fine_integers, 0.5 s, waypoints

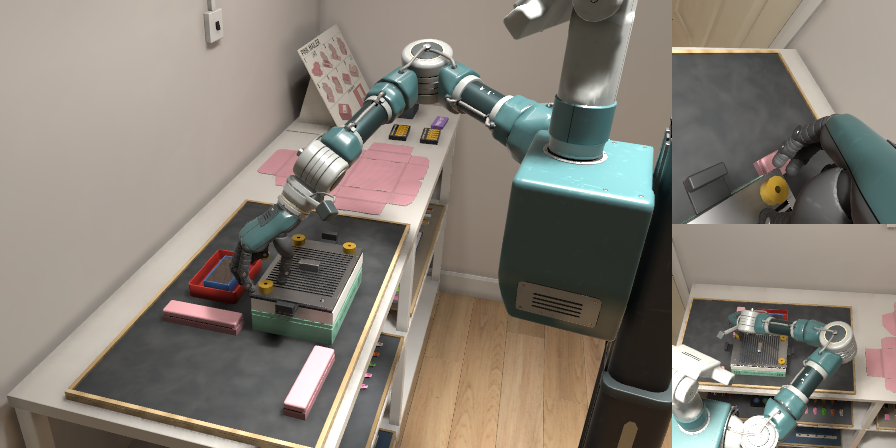R 508 39 116, 0 -1 -100, 75 66 -1, 38, tips 15 20 125, 24 73 125, 6 74 125, -10 41 60, -22 40 54. Base. Camera 20 855 743, 35 -81 -48, -91 -41 2
50848,3942,11619,12901,28620,-166,3838,1510,2007,12459,2407,7321,12526,586,7369,12501,-995,4056,6032,-2156,4027,5442,0,0,0

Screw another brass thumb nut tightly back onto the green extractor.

50784,4188,11666,2982,31333,-84,4032,1519,1893,12458,2406,7403,12523,585,7448,12498,-989,4079,6465,-2084,3823,5815,13,8,2
